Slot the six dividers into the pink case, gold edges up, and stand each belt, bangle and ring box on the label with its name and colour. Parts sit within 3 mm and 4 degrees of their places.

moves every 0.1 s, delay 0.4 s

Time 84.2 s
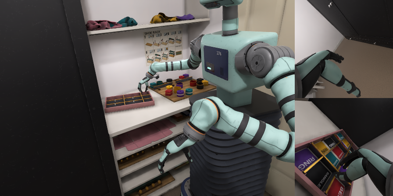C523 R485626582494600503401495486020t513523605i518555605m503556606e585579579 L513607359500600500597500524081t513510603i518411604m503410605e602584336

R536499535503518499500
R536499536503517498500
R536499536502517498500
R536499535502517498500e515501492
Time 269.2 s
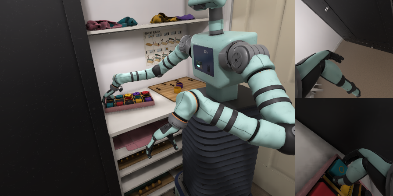C523 R419634545499600503402500480041t513511604i518565605m503565605e513586568 L504607376500600500597500524081t513510603i518411604m503410605e592584353

R501500500t501500500i500499500m500499500
Rt500499500i500501500m500501500
Rt500499500i500502500m500502500
Rt500499500i500503500m500503500
Rt500498500i500503500m500503500
R501493500t500495500i500506500m500506500
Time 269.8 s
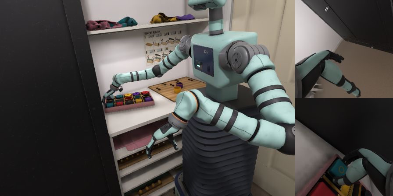C523 R419635545499600503402500480043t513509605i518565605m503565606e513586568 L504607376500600500597500524081t513510603i518411604m503410605e592584353

R501488500t500497500
R501487501
R502488501
R501491500
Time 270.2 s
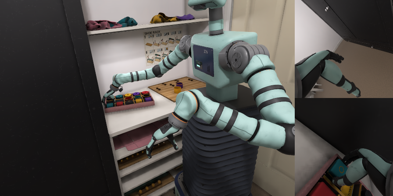C523 R419634545499600503402500480048t513508605i518568605m503568606e513586568 L504607376500600500597500524081t513510603i518411604m503410605e592584353

R501496500t500501500
hold
hold
R506498504500503501500t500497500i500503500m500503500
